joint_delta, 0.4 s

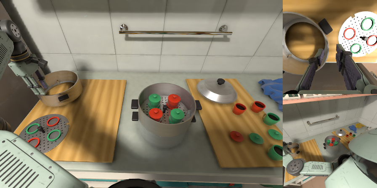R joints -64 104 87 54 80 101 107, 752 386 156, -1 -1 -100, -99 14 0, 32. Torso joints 605. Base. Camera 238 -10 559, 72 -9 -69, -12 -99 0

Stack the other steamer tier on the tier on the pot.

R508490509483511486507500
